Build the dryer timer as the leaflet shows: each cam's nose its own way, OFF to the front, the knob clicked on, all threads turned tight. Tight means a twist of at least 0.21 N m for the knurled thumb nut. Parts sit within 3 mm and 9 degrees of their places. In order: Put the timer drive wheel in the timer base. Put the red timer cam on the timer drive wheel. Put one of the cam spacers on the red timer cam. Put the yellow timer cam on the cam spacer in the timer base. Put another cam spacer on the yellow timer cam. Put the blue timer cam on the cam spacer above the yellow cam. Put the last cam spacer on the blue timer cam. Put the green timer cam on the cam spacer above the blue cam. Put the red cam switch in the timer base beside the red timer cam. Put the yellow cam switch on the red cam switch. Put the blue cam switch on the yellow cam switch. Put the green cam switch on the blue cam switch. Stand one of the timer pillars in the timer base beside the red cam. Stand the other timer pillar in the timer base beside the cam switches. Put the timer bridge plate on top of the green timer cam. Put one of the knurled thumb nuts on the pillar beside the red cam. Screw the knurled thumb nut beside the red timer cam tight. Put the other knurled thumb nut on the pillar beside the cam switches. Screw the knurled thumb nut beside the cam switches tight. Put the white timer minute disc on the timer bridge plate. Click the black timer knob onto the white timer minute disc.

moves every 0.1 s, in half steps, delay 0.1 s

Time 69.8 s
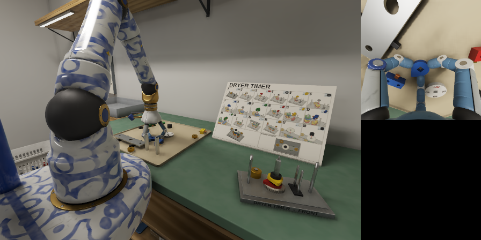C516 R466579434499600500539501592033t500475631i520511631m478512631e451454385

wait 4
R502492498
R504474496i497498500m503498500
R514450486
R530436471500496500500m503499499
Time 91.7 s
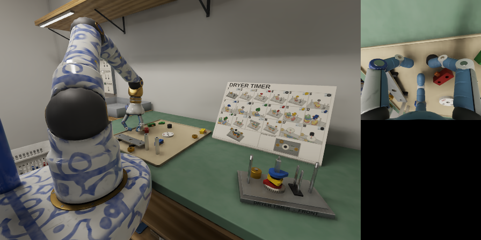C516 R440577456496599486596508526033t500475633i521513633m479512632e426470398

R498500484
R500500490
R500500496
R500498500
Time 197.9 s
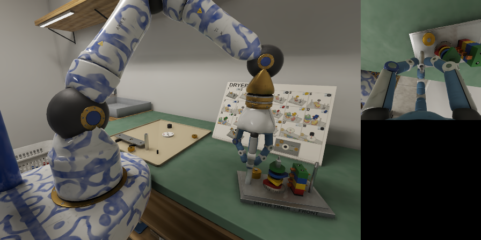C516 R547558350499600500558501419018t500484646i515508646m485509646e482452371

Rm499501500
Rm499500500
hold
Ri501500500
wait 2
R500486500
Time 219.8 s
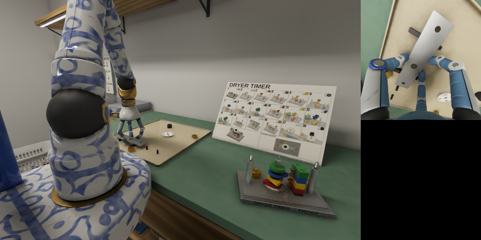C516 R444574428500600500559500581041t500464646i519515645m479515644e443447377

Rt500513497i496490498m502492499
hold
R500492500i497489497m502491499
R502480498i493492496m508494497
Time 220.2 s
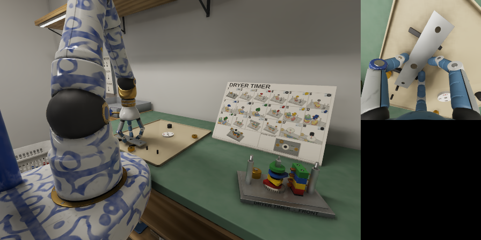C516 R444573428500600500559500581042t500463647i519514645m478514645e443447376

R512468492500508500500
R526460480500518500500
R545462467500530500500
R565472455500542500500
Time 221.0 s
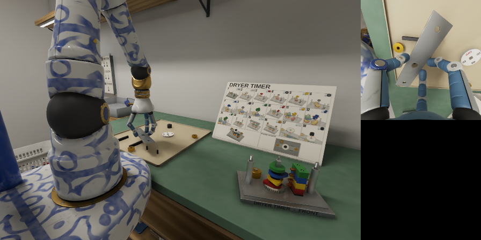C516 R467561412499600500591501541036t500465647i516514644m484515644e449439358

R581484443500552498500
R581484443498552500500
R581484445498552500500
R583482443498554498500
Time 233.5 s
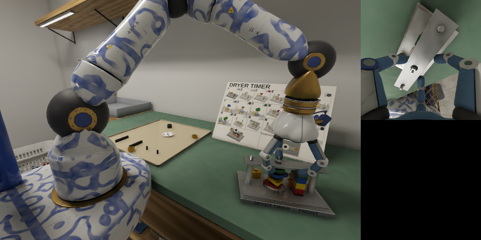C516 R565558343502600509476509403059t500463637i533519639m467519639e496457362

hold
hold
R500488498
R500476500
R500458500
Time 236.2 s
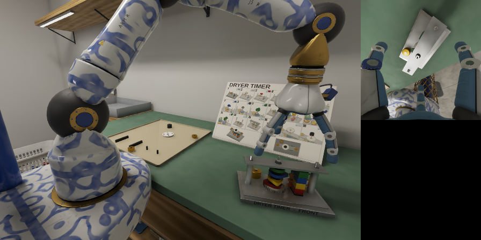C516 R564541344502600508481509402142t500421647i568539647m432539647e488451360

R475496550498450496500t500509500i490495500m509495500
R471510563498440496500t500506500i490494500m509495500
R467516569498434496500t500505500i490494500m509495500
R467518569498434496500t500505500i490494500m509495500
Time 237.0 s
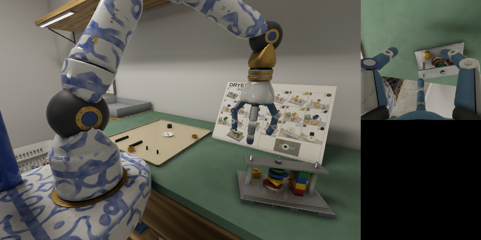C516 R552544369501600505562504421094t500440647i545526647m454526647e478446361

R467518569498434498500t500509500i490494500m510494500
R467518569498432498500t500509500i489494500m511494500
R467518569498434498500t500509500i489494500m511494500
R467518567498434498500t500511500i490495500m511494500
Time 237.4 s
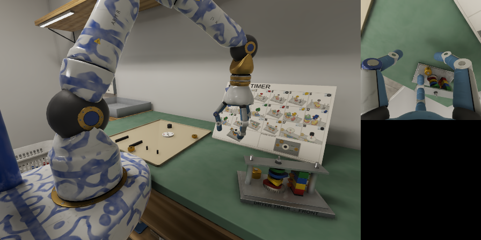C516 R544549386501600504595500469065t500452647i531518647m467519647e475446364

R467518569500434498500t500512500i495497500m505497500
R467518569500434498500t500513500i496498500m505497500
R467518569498432498500t500510499i499499499m502499499
R467520569498432498500t500504498i494496498m507496498e498512528
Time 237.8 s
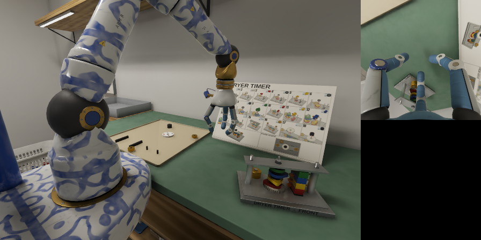C516 R537553401501600503598499520043t500467647i524514647m475514647e475448368

R469518567498434498500t500503500i499500500m501499500
R467518569498434500500t500502500i499500500m501499500
R467518569500434500500t500505499i496498498m504498498
R467518569500432500500t500502500i501501500m499501500
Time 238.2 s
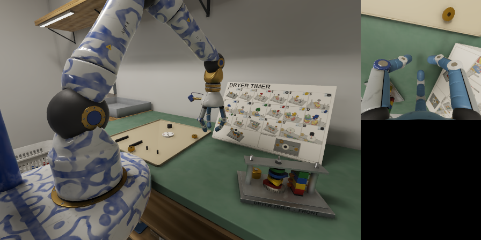C516 R530556414500600501579499561037t500471647i522513646m478512646e475450373

R467516567500432498500i502501501
R469518567500434500500t500500501
R469518565498438500500
R475518554498448500500
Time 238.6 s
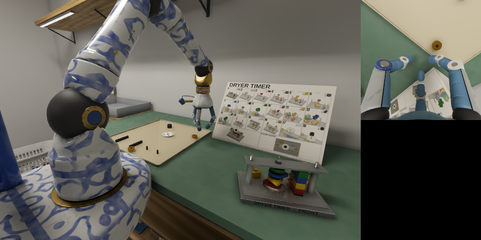C516 R523561429500600500538500593036t500473647i522513646m478513646e476454379

R481518538500460500500
R488520524502476500500
R494518510502490500500
R498512502
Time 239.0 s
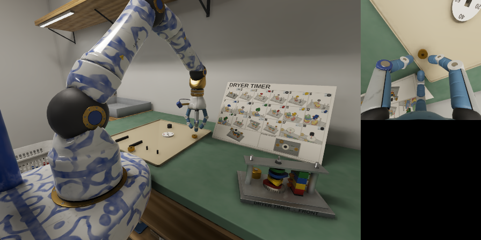C516 R518565439500600500507501600037t500473647i522513647m477513646e478458384

R500506500500500500500
hold
hold
R502500500
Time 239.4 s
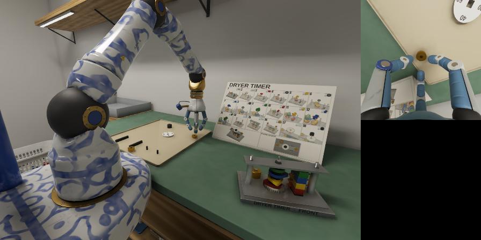C516 R518567439500600500506501600037t500473647i522513647m477513646e478459384

hold
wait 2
R496508498
R494518496
R494526494
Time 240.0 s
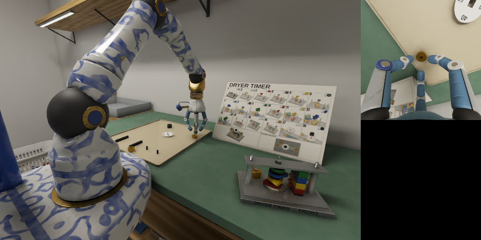C516 R518568439500600500507500600037t500473647i522513647m477513646e478459385

R496530496
R498526498
R498520500
R500512500
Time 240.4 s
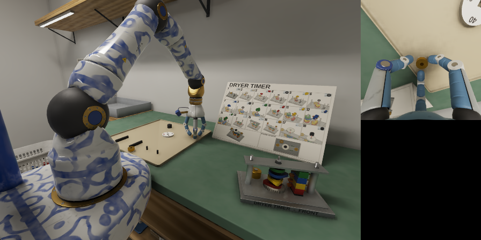C516 R517574438500600499507501600037t500473647i522513647m477513646e479461386

R500504500
hold
Rt500503500i498498500m502499500
Rt500505500i496497500m504498500
Rt500505500i496497500
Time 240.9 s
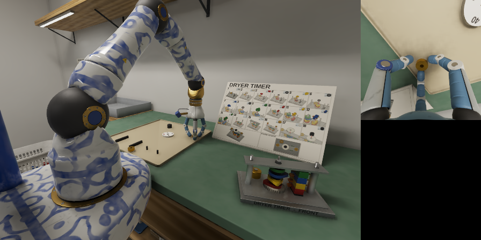C516 R517575438500600500507500600036t500474647i522513647m478513646e480461387

Rt500505500i495498500m504498500
Rt500505500i495498500m504498500
Rt500505500i495497500m504498500
Rt500505500i500500499m499500500
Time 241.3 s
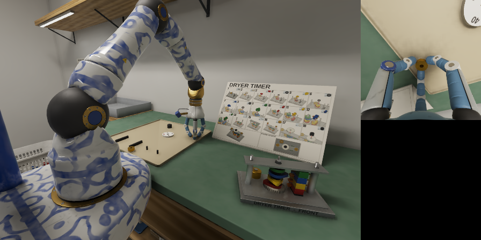C516 R517575438500600500507500600024t500481647i518510647m482511647e480461387

Rt500502499i496498498m503498499
Rt500505497i492496496m508496496
Rt500507496i487493494m513493494
Rt500508496
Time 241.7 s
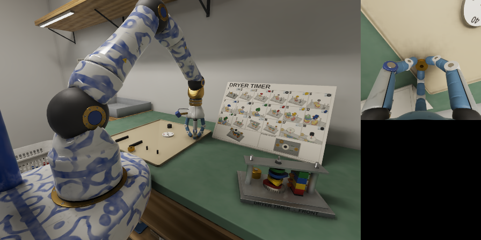C516 R517575438500600500507500600023t500483647i517510647m482511647e480461387

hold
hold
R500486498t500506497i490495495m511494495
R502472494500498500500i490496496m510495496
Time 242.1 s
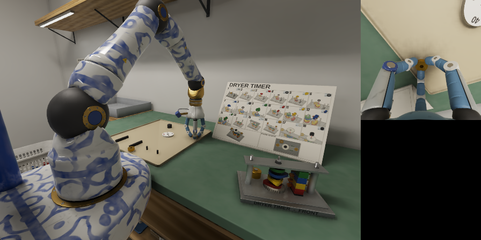C516 R517575438500600500507501600021t500483646i516509646m482510646e480461387

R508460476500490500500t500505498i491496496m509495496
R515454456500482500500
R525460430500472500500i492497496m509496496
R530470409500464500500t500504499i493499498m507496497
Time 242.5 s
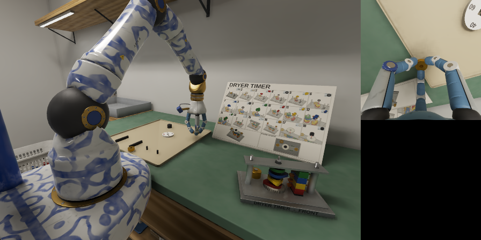C516 R519567433500600500499500600022t500483646i516509646m482511647e479456381

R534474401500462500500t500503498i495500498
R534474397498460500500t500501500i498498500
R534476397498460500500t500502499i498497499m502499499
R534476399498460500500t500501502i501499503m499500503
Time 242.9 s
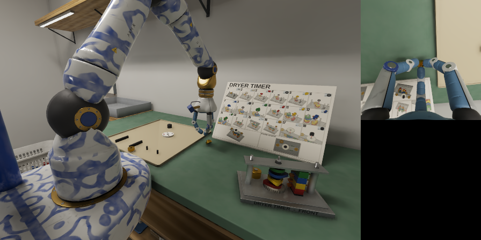C516 R527560409500600500467500594010t500487645i510507644m489507644e479448363

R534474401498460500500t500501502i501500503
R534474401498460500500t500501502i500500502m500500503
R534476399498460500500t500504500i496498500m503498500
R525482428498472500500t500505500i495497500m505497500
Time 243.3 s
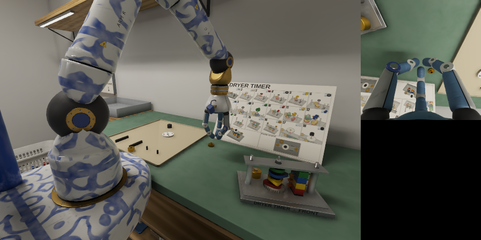C516 R535555387500600500440500580009t500488647i510506647m488507647e478444352

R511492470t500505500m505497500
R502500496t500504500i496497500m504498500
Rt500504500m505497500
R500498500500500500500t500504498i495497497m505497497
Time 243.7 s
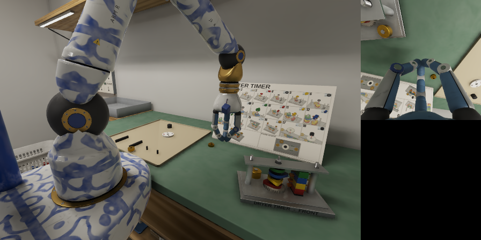C516 R537553380499600500433500575001t500493647i507504648m492505647e478443350

R502496504t500505497i493496496m506496496
R502496514500498500500t500506497i493495496m506496496
R503506532500494500500t500503498i496497497m504498497
R505518552500490500500t500497499i502500498m499501499
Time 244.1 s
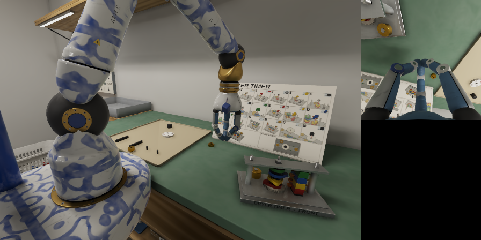C516 R537553381499600500433500574000t500493647i506504647m493504647e478444351

R507528574500486500500t500493499i506503499m495503499
R508536590500482500500t500493500m495503500
R508538594502482498500
R508534588502482498500
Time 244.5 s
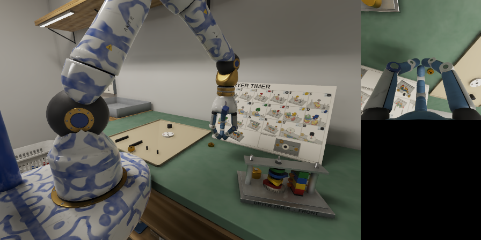C516 R539560399499600499424500565010t500486646i511506646m489506646e487451361

R505532566502486500500
R505530542502492500500
R502522520
R500514506
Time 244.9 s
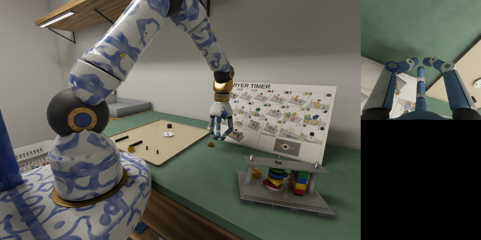C516 R540566412499600499419499559012t500485647i512507646m488507646e491456367

R500508500
R500504500
R500502500
hold
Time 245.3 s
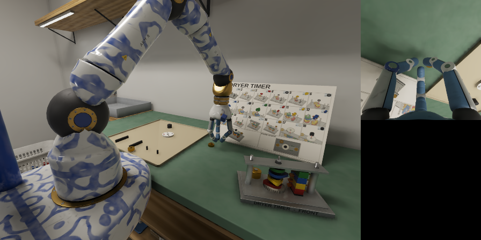C516 R540568412499600500419499558013t500485647i512507646m488507646e492457368

hold
R500510500
R500522500
R500532500
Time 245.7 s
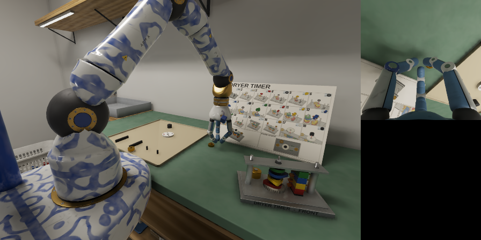C516 R540571413499600500419499558013t500485647i512507646m488507646e493458369

R498534500500500498500
R488522508
R474508518
R468502523
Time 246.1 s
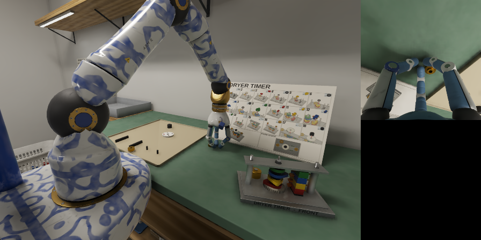C516 R538576414500600500419500558013t500485647i512507646m488507646e494459370

R466500525
R464500525
R466498523
R474498518
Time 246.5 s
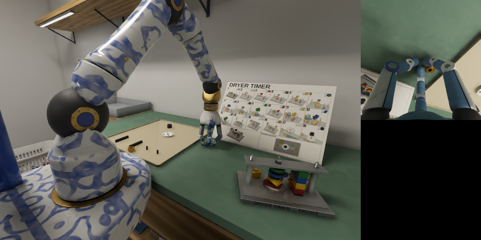C516 R531576419500600500419500558013t500485647i512507646m488507646e491459373

R484494512
R494482504
R502470498
R504468498
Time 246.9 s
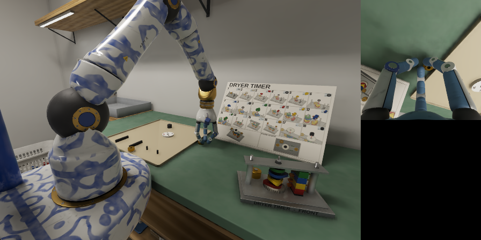C516 R528573421501600500419500558013t500485647i512507646m488507646e488457374

R502472498
R500484500
R500494500
hold
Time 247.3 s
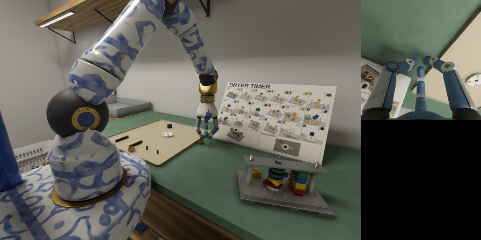C516 R528568421500600500419500558013t500485647i512507646m488507646e487455372

hold
R496492502502500504500
R492484506504500506500t500498500i503502500m497501500
R482480512508500512500t500492500i508504500m493504500
R472480518512498518500t500487500i512507500m488507500
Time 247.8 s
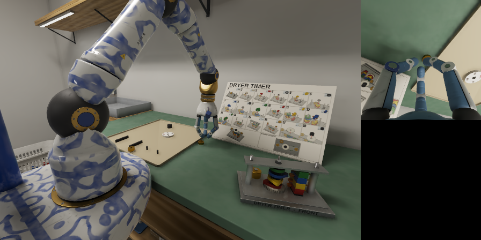C516 R527567422498600502419498559013t500485647i513507646m487507646e487455371

R472488518512500518500t500483500i515509500m485509500
R478498516510500516500t500482500i516509500m484510500
R488506510508500510500t500482500i516510500m484510500
R496510504t500487500i513507500m487507500
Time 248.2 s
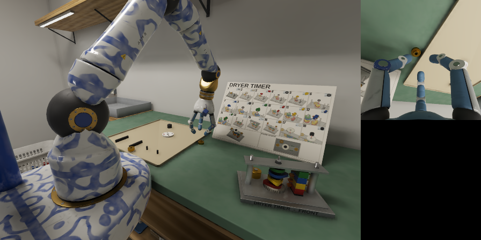C516 R521564426485598510420482557054t500464647i530517646m470517647e489455367

R498508500500500502500i508505500
R500506500m496502500
hold
R500500498
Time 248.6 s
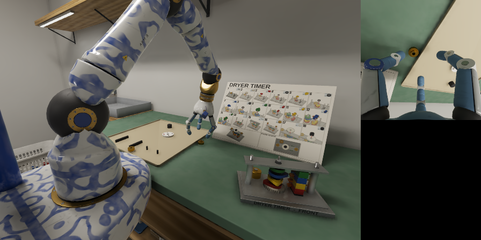C516 R521566426484598511420480557076t500454647i540523647m460523646e490456368

hold
hold
hold
R498512500
